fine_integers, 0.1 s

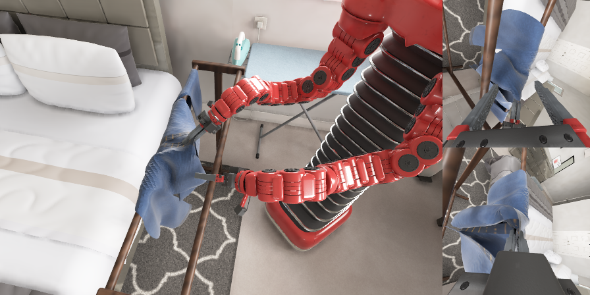R 722 -296 1167, 81 -11 -58, 47 -48 74, 5. L 739 -113 1200, 38 -73 -56, 71 -16 69, 80. Camera 922 238 1958, -31 -47 -83, -83 55 0
72179,-29648,116715,20883,11580,9862,451,73852,-11349,120021,18666,11020,-589,8000

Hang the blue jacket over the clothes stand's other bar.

72134,-29620,116774,20871,11576,9883,0,74708,-15603,119063,19293,9828,2905,8000
